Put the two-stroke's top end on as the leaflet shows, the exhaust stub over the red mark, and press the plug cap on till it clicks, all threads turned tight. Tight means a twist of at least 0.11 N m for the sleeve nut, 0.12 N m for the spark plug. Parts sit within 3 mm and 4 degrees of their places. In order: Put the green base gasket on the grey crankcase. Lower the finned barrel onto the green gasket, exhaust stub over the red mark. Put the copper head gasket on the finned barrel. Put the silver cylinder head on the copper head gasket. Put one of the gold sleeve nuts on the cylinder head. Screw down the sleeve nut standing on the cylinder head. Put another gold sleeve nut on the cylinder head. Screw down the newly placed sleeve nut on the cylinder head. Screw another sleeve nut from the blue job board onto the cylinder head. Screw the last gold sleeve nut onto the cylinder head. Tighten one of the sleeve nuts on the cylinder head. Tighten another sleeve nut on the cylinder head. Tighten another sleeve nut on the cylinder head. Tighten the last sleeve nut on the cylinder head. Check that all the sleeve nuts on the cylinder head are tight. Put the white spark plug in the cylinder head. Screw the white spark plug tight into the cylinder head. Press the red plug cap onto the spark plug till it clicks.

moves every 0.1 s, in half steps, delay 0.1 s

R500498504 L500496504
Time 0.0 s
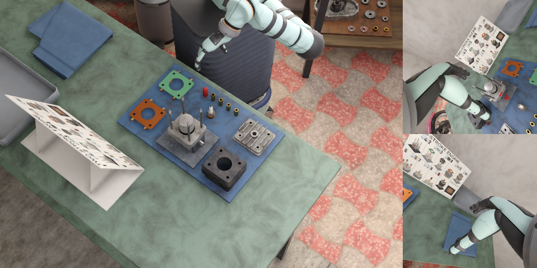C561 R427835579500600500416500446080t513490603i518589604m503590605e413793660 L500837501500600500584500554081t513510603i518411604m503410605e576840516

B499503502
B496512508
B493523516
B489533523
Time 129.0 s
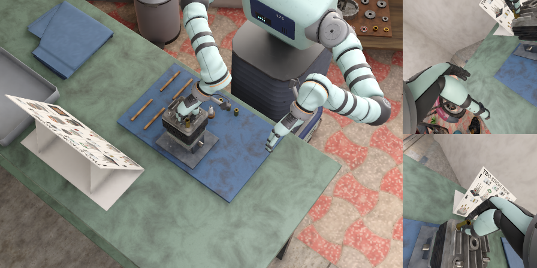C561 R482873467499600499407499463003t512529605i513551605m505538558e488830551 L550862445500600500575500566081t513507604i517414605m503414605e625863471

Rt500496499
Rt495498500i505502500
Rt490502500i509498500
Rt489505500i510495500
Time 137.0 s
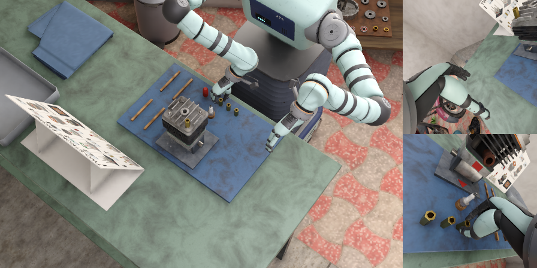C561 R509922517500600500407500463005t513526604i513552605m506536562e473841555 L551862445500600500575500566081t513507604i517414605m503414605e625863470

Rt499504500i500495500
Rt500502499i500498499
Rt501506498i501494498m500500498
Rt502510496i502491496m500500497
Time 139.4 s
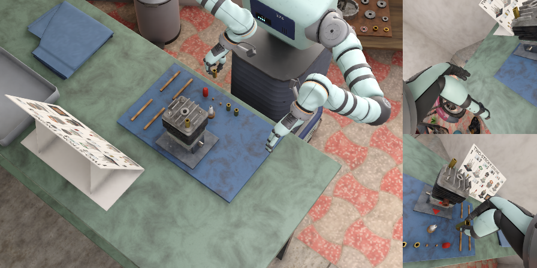C561 R502869513500600500407500463003t513528604i513550605m506537553e473812574 L551862445500600500575500566081t513507604i517414605m503414605e625863471

R444442454e500498502
R434466442e496514486
R428486436
R426498434
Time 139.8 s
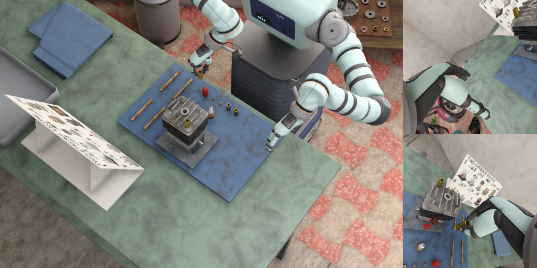C561 R489858502501600501407501463003t513528604i513550605m506537553e473810576 L550862445500600500575500566081t513507604i517414605m503414605e625863471

R428504434
R430506436
R434506440
R446516450
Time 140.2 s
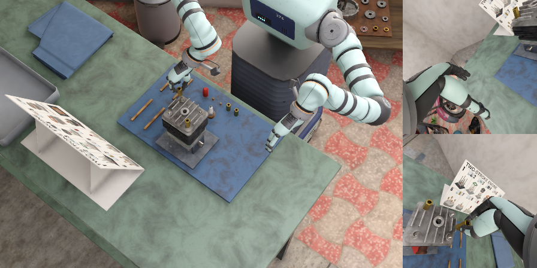C561 R472859485501600501407501463003t513528604i513550605m506537553e475818567 L550862445500600500575500566081t513507604i517414605m503414605e625863471

R460526466
R480526484
R494522496
R500512502
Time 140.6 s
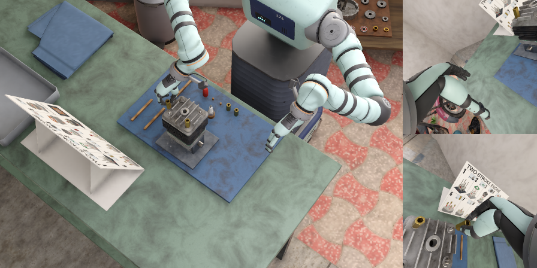C561 R466864479501600500407501463003t513528604i513550605m506537553e475822563 L550862445500600500575500566081t513507604i517414605m503414605e625863471

hold
hold
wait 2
R500500504
R500504504500500502500
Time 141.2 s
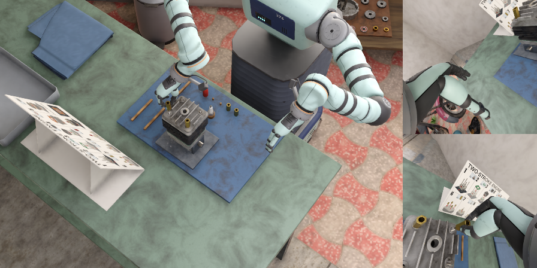C561 R466865479500600500407500463003t513528604i513550605m506537553e474823563 L551862445500600500575500566081t513507604i517414605m503414605e625863471

R502508504500500504500
R502508504
R502508504498500502500
R500508504
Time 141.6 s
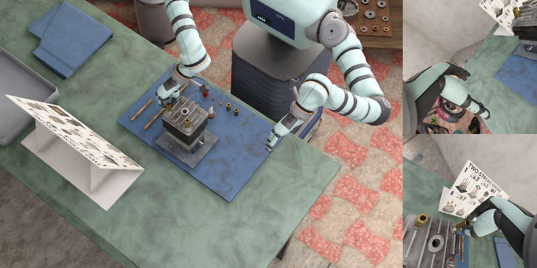C561 R467867479498600500407499463003t513528604i513550605m506537553e474823563 L551862445500600500575500566081t513507604i517414605m503414605e625863471

R500508504
R500508504
R500508504i501493497m500500499
R498508504
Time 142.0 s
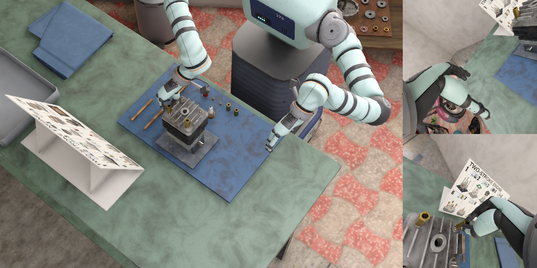C561 R467870479498600499407498463000t513531603i514547604m506538553e473824563 L550862445500600500575500566081t513507604i517414605m503414605e625863471

R498504504t500508498
hold
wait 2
R500500504t501504498i501496498m500500501
Rt500496500i500504500m500500502
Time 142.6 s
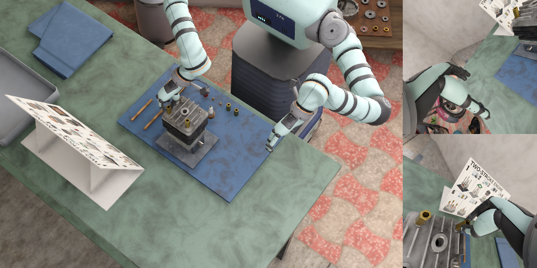C561 R467871479498600499407498463001t513530604i513549605m506537553e473825563 L551862445500600500575500566081t513507604i517414605m503414605e625863471

Rt499496500i501503500
Rt496498500i504501500m500500502
Rt492502500i507498500m500500502
Rt491504500i508496500
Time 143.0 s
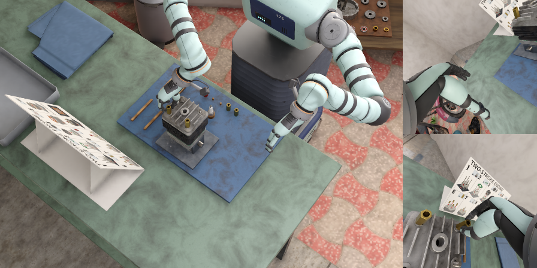C561 R467872479498600499407498463006t512526604i515553605m506537555e473825563 L550862445500600500575500566081t513507604i517414605m503414605e625863471

Rt494505500i506495500m500500502
Rt500507499i501494499
Rt506509499i497491498
Rt508510498i495490497
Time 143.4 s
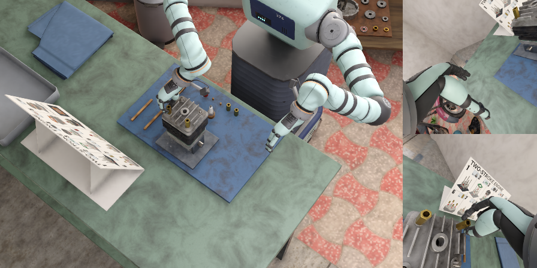C561 R467871479498600499407498463000t504531604i523548605m506537557e473825563 L551862445500600500575500566081t513507604i517414605m503414605e625863471

Rt509507499i496492498m500500501
hold
Ri497492497
Rt508508497i496492496
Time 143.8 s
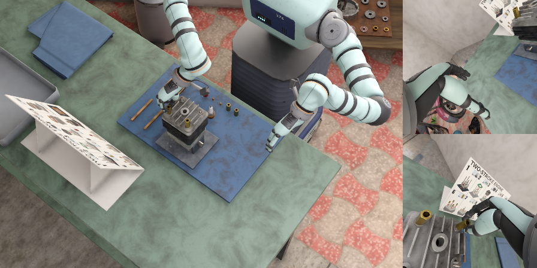C561 R467871479498600499407498463000t506531605i520548606m506537558e473825563 L551862445500600500575500566081t513507604i517414605m503414605e625863471

Rt508509497i496491496
hold
R500498504t507511496i498490496
Rt507511496
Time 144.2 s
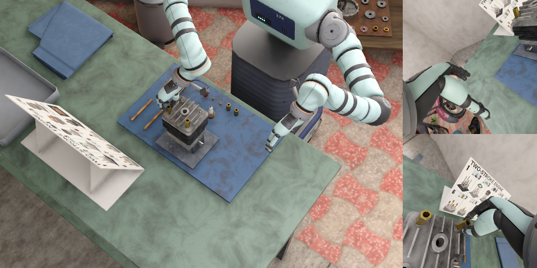C561 R467871479498600499407498463001t509529605i516550606m506537558e473825563 L550862445500600500575500566081t513507604i517414605m503414605e625863471

Ri500489496
Rt502501499i500499499
Rt501498499i500502499
Rt501497499i500502499
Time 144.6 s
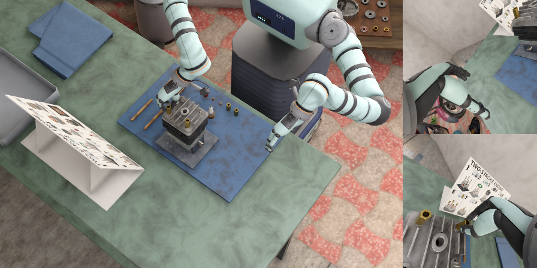C561 R466872479498600499407498463003t513528605i513551605m506537558e473825563 L550862445500600500575500566081t513507604i517414605m503414605e625863471

Rt498499499i502501499
Rt494501500i506499500
Rt491504500i509497500
Rt491505500i508496500
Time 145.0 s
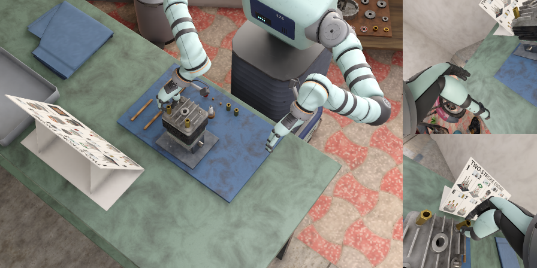C561 R467872479498600499407498463005t509527604i517552605m506537558e473825563 L551862445500600500575500566081t513507604i517414605m503414605e625863471

Rt496506500i503494500
Rt503508499i498492498
Rt508510498i495490497
Rt509507499
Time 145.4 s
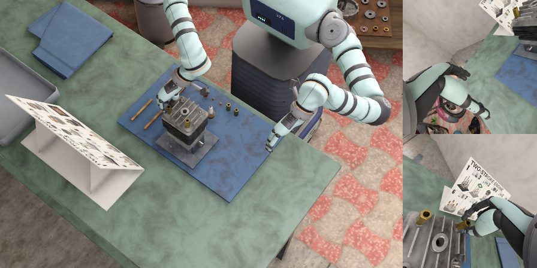C561 R467872479498600499407498463000t504532604i522547605m506537558e473825563 L551862445500600500575500566081t513507604i517414605m503414605e625863471

Ri496493498
Rt509507499
Rt508508498i497492497
Rt508509497
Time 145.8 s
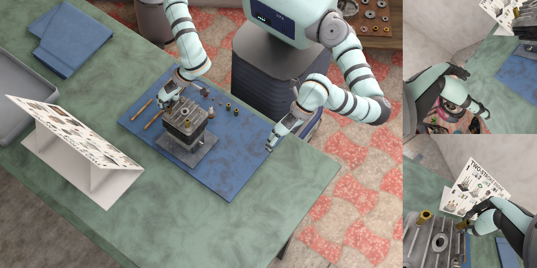C561 R467871479498600499407498463000t507531605i519549606m506537558e473825563 L551862445500600500575500566081t513507604i517414605m503414605e625863471

Ri497490496
Rt508510496
Rt507511496
hold
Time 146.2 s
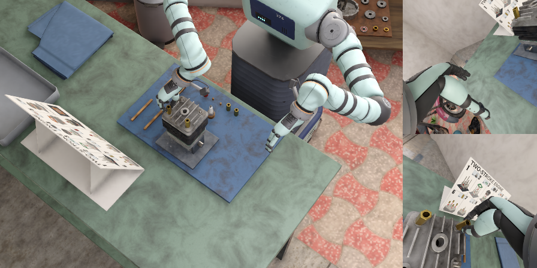C561 R467872479498600499407498463002t511529605i515550606m506537558e473825563 L550862445500600500575500566081t513507604i517414605m503414605e625863471

Rt503502499i499498499
Rt502499499i499501499
Rt502497499i499503499
Rt500498499i501502499
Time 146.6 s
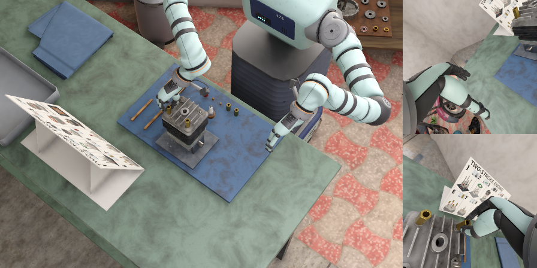C561 R467872479498600499407498463004t512528604i513551605m506537558e473825563 L550862445500600500575500566081t513507604i517414605m503414605e625863471

Rt495500500i504500500
Rt491503500i508498500
Rt491505500i509496500
Rt495506500i506495500
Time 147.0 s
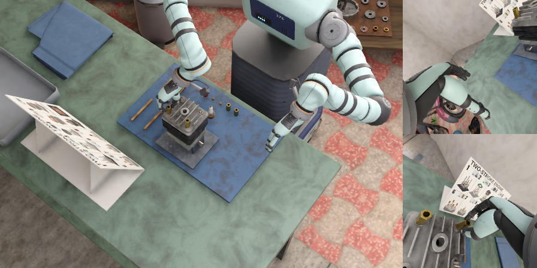C561 R467872479498600499407498463006t509527604i517552605m506537558e473825563 L551862445500600500575500566081t513507604i517414605m503414605e625863471

Rt501507500i500493499
Rt506509499i496490498
Rt508510498i495490497
Rt509507499i496493498
